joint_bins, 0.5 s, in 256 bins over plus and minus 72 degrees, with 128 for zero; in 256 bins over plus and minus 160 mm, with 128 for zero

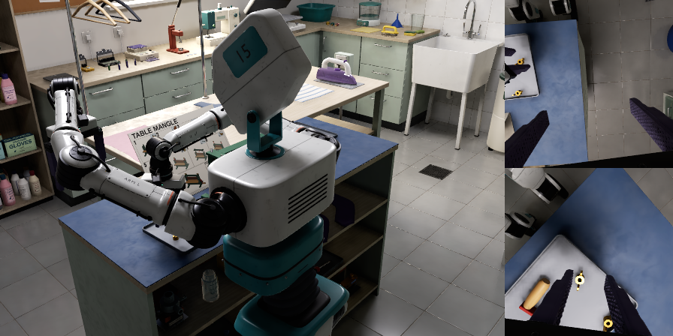R joints 104 1 -103 83 -74 79 -44, 427 59 80, 0 0 -100, 84 54 0, 50. L joints 118 33 -96 64 108 -109 33, 538 255 289, 0 0 -100, 0 100 0, 128. Torso joints 396. Base. Camera -659 888 922, 59 -68 -44, -76 -65 -2

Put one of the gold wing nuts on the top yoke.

128 128 128 128 128 128 128 99 128 128 128 128 128 128 128 255 128 128 128 120
